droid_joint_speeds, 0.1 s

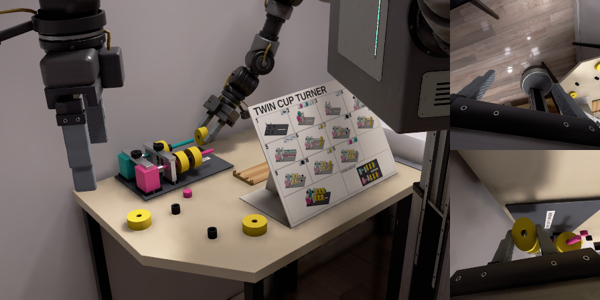R joints 50 84 -118 93 21 4 59, 386 -578 63, 66 22 -72, -50 84 -21, 40. L joints 131 32 -129 89 -76 34 140, 561 332 439, 0 0 -100, 0 -100 0, 110. Torso joints 854. Camera 466 846 668, -9 -90 -42, -99 12 -4

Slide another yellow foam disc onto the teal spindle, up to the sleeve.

[0.00, -0.05, 0.02, -0.07, 0.00, 0.05, 0.05, 0.66, 0.00, -0.01, 0.00, -0.01, 0.00, 0.00, 0.00, 0.00, -0.001]
